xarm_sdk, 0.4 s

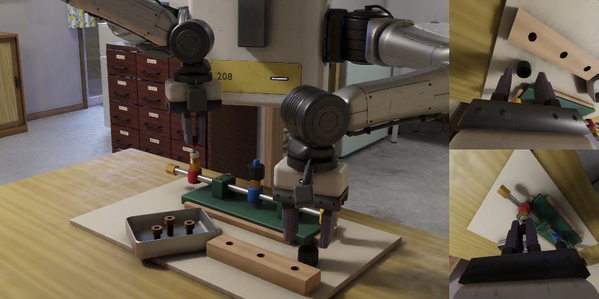R 349 -59 128, 0 0 -100, -45 89 0, 10. L 567 179 59, 0 0 -100, -18 -98 0, 42. Base. Camera 1335 248 417, -93 -23 -29, -24 97 0
right.set_servo_cartesian([348.8, -58.9, 127.5, 179.9, 0.1, -153.0])
right.set_gripper_position(94)
left.set_servo_cartesian([566.8, 179.0, 58.9, -180.0, 0.2, -10.1])
left.set_gripper_position(376)
base.move(0.0, 0.0, 0.0)

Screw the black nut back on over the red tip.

right.set_servo_cartesian([347.4, -59.3, 116.4, 179.9, 0.1, -153.0])
right.set_gripper_position(85)
left.set_servo_cartesian([566.7, 179.0, 33.4, -180.0, 0.2, -10.1])
base.move(0.1, -0.1, 0.0)
